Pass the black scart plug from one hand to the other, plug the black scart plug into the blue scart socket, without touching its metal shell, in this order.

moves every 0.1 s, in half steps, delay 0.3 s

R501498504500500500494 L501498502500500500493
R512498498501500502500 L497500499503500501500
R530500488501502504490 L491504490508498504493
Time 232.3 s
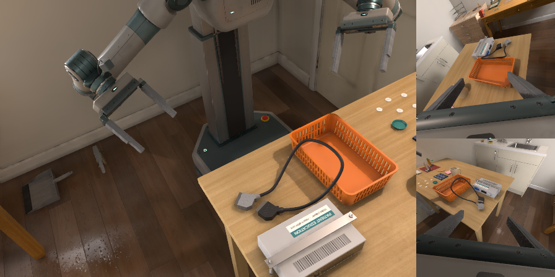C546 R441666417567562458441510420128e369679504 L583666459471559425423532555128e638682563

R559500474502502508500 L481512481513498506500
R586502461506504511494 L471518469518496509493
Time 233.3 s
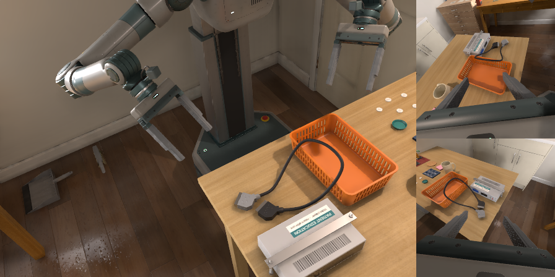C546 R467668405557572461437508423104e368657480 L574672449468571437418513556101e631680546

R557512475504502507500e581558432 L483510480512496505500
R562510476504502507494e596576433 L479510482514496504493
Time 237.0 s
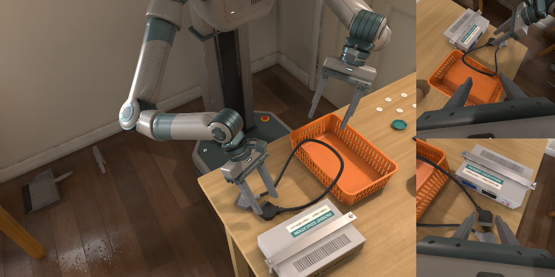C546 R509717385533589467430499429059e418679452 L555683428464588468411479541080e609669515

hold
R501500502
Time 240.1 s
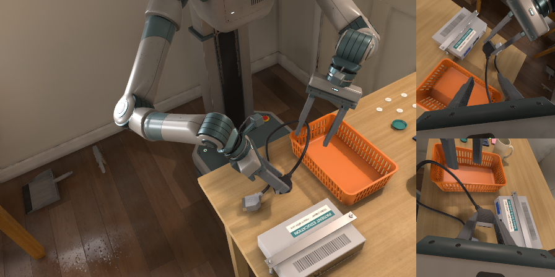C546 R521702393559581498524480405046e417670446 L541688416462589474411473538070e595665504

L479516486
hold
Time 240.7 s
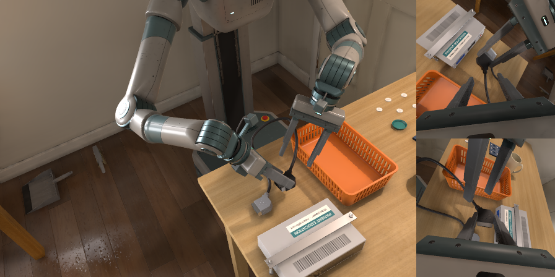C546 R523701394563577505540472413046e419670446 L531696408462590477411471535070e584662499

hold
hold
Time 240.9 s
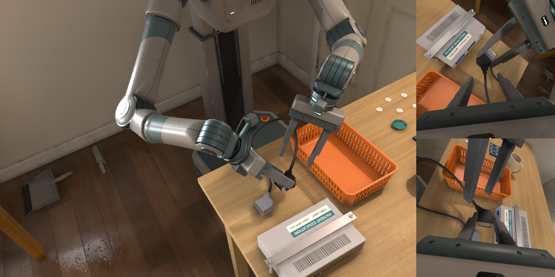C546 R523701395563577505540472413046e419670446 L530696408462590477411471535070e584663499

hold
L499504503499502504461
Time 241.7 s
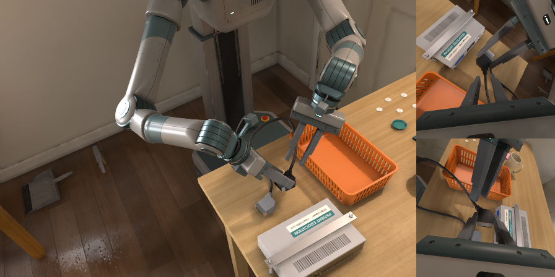C546 R523701394563577505540472413046e419670446 L530698407459588476412469536031e584664500

L486520496496502508500
L491512499
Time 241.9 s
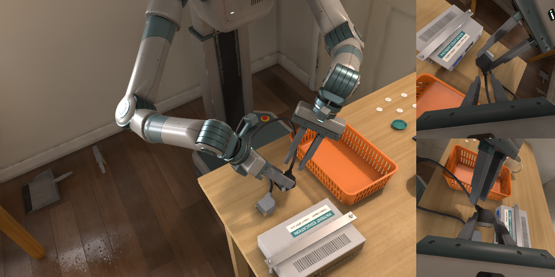C546 R523701394563578505540472413046e419670446 L529701406454586476414465538031e584667501

hold
hold
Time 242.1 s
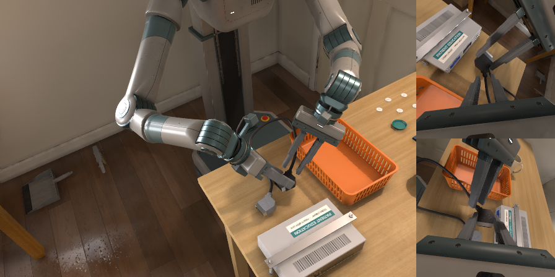C546 R523701394563578505540472413046e419670446 L527704405451583476417462540031e582669502

L501498502498500501469
hold
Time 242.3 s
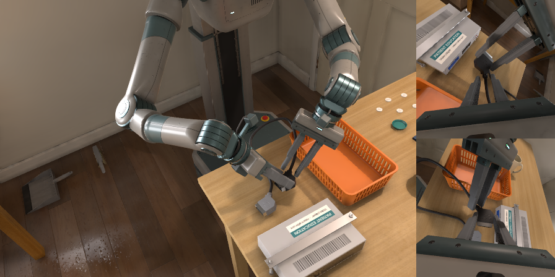C546 R523701394563577505540472413046e419670446 L526706405449583475417461541031e582670502

hold
hold
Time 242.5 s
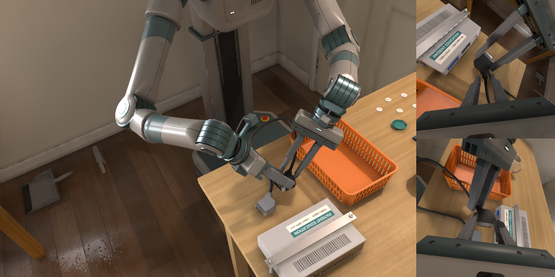C546 R523701394563577505540472413046e419670446 L526706405449582475417461541031e582670502

hold
hold
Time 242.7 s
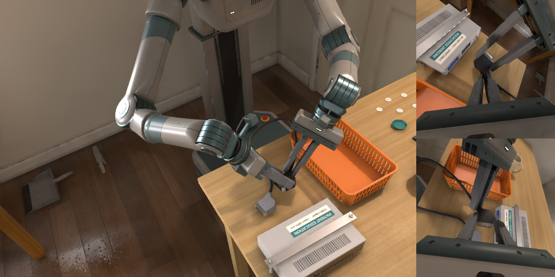C546 R523701394563578504540472413046e419670446 L526706405449582475417462541014e582670503

R501498504500500500522
hold
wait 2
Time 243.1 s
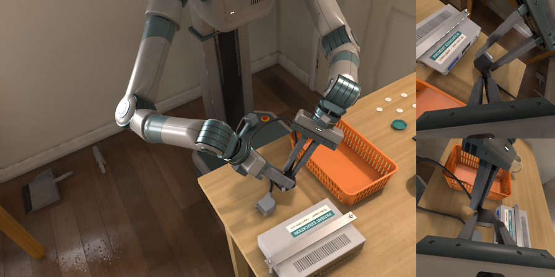C546 R523701394563578504540472413046e419670446 L526706405449582474417462541014e582670503

R492490502
R482476502
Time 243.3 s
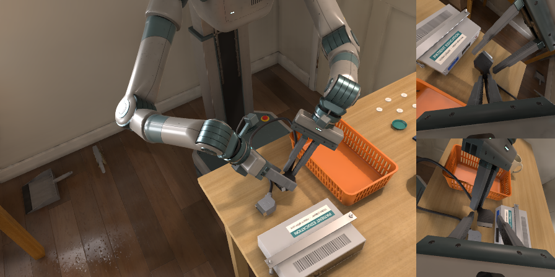C546 R523701395563578504540472413068e418670446 L526706405449582474417462541014e582670503

R464458499
R444440497
R428430492 L499494503502492499500
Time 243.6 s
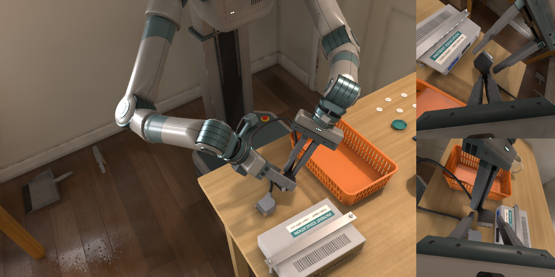C546 R522700395563578504540472413068e418670446 L526706405449582474417462541014e582670503

R414432488 L497490497506480500500
R407442480 L493484492510460499500
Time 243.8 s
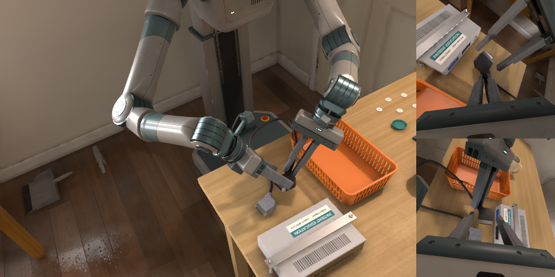C546 R519697394563578504540472413068e416669446 L526706405449582474417462541014e582670503

R401458473 L491480486515440499500
R404476470 L490478482516424499500
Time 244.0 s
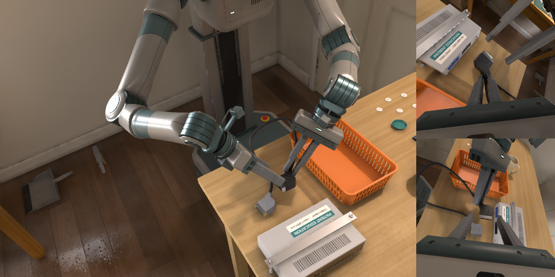C546 R513691393563578504540472413068e412666446 L526706405450582474416461539014e582670503

R412494470 L489478480515416501500e479494492
R428506473 L489480480511414503500e492482488
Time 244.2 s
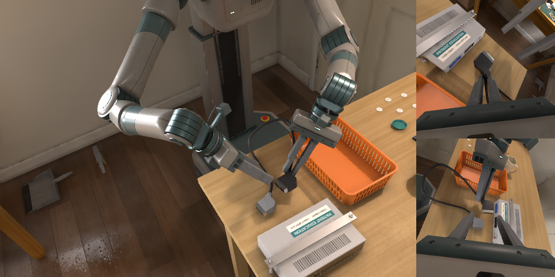C546 R505687391563578504540472413068e408662446 L526705404453583471412460528014e581670502

R446510477 L492484482508412506500e506470485
R464508486 L494490483505412509500e512462484
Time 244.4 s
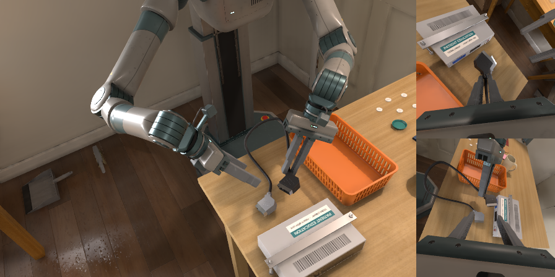C546 R497685388563577504540472413068e403659447 L525703402460585466409460506014e580671502

R481504494 L495498485502412512500e509460482
L496502487498412513500e505460482
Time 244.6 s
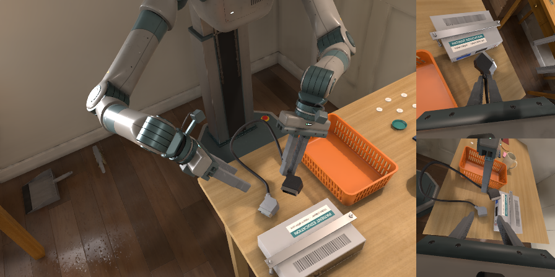C546 R492686386563577505540472413068e401658448 L524702400469586460410460482014e578670502

L496510489495412516500e498462480
L499518490491412518500e492464482
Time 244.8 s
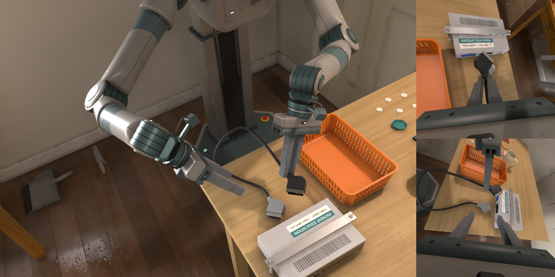C546 R489687384563577505540472413068e399658449 L523701398478586454418458460014e580668500

L501524491487414519500e484466482
L500538494487428517500e480470483
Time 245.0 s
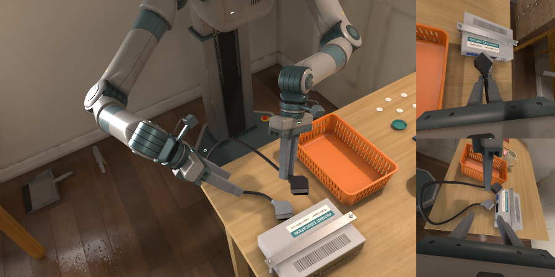C546 R488687384563577505540472413068e399657449 L523702397487585449432455442014e580664499

L499554496489452512500e480484490
L499562498e485490492
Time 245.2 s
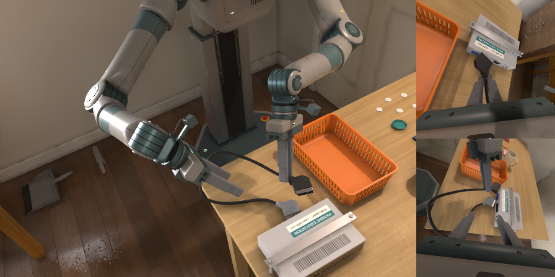C546 R488687384563577504540472413068e399658449 L523704396496583445451451428014e580661498

L500558500e488498495
L501540502e491500497
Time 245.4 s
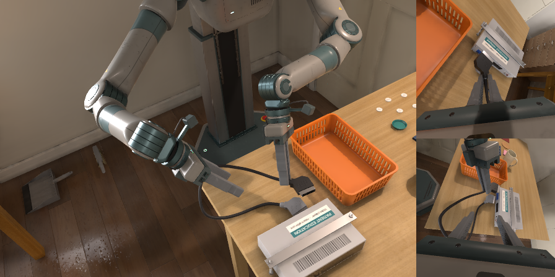C546 R488687384563578504540472413068e399657449 L523706395503582442465447423014e579659496

L501522502
hold
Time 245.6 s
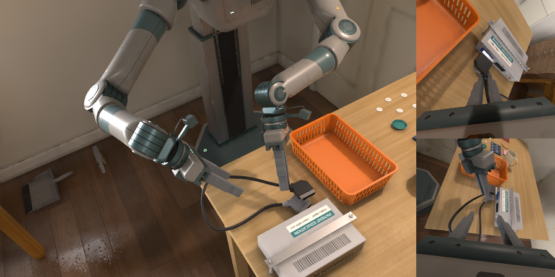C546 R488687384563578504540472413068e399657449 L522713395507580441474444421014e578658496

hold
hold
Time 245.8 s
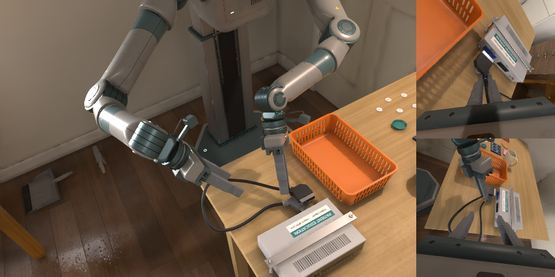C546 R488687384563578504540472413068e399657449 L522716394507580441474444421014e578658496

hold
hold
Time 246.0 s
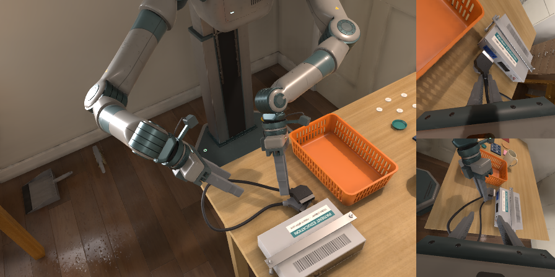C546 R488687384563578504540472413068e399657449 L522717394506580441474444421014e578658496

hold
hold
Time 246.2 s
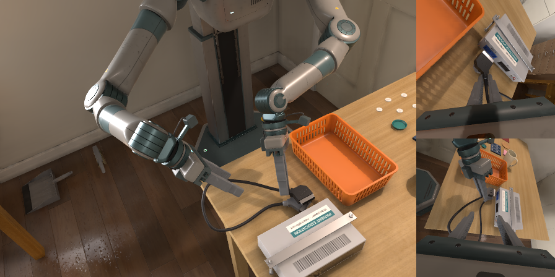C546 R488687384563578504540472413068e399657449 L522717394506580441474444421014e578658496

hold
R510510505502502506489
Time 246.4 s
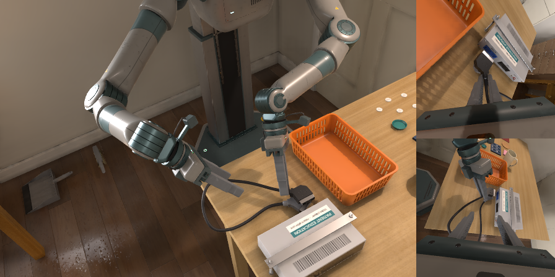C546 R488687384563578504540472413068e399657449 L522717394506580441474444421014e578658496

R521522508504504513478
R539542510509508520500
R552556510511510528490
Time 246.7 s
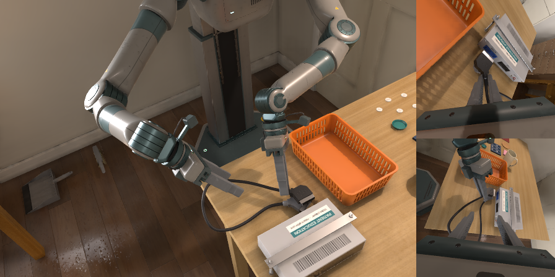C546 R488687384563578504540472413065e399657449 L522717394506580441474444421014e578658496

R558566511511512532500
R559572512512512536494
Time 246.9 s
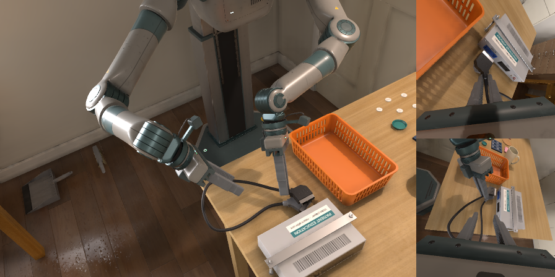C546 R490690385560580505540475412046e401658448 L522717395506580441474444421014e578658496

R557574513510512537500e593520468
R553578514509512535500e594526473
